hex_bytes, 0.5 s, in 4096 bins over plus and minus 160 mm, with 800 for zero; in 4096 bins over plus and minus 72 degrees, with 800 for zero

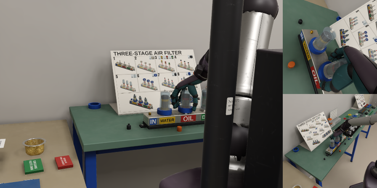R 178 338 1211, 2 100 0, -86 1 51, 64, tips 15 7 124, 21 86 125, 4 86 125, -12 87 122, -27 89 109. Base. Camera 409, 0 23 97, 100 -2 0

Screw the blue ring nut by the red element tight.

7EF7DB81E7FF7FC4757167FA8248038007938008007938018007998008027D8800800800800
